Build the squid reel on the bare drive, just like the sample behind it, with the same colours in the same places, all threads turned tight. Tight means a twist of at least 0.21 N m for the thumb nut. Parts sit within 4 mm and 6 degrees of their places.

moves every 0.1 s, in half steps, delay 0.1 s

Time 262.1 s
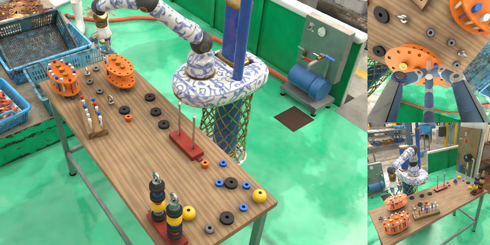C542 R400776700501600500448500585009t500488645i511507645m489507645e461686655

R502568501
R502560501e477528497
R502546501500500500500t500523486i470482475m530482475
R502534501
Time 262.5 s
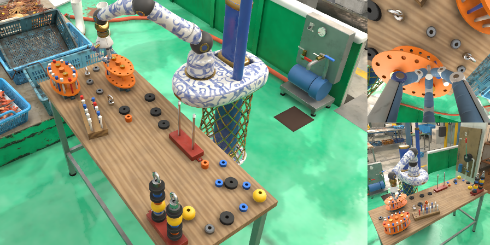C542 R400789700501600500448500585009t500488645i511507645m489507645e457691655

R502524501t500518490i476486483m523486483
R500514500t500506497i491495495m509495495
R500504500t500499500i500501500m500501500
Ri501501500m499501500
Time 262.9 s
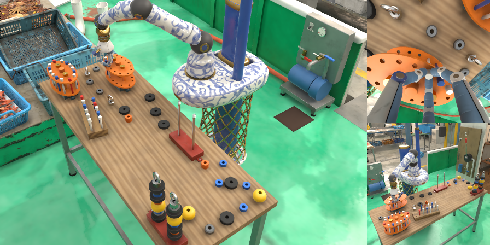C542 R400795700501600500448500585009t500488646i511507646m489507646e455693655

Rt500499500i501501500m499501500
Rt500498499i501501499m499501499
Rt500495500i504502500m496502500
Rt500494500i506503500m494503500
Rt500495501i505502501m496502501
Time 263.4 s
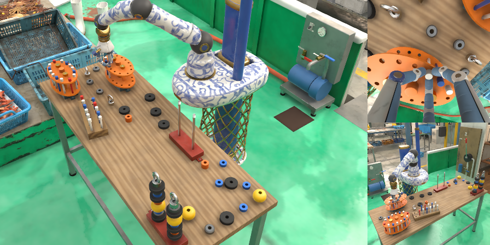C542 R400795700501600500448500585016t500484645i514509646m486509645e455693655

hold
Rm499500501
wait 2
R500484500
R500466496
